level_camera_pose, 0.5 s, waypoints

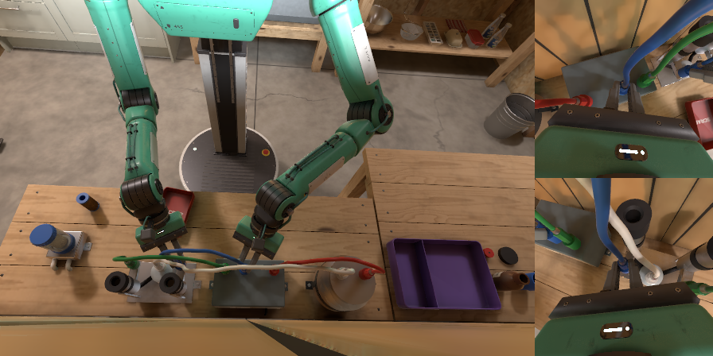R -182 761 138, 31 74 -60, -89 0 -46, 16. L -2 740 125, -31 77 -56, -88 0 48, 16. Base. Camera 880, 6 89 45, 100 -7 0
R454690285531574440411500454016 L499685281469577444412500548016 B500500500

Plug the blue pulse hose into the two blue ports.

R454690285531574440411499454032 L499685281470577444412500548032
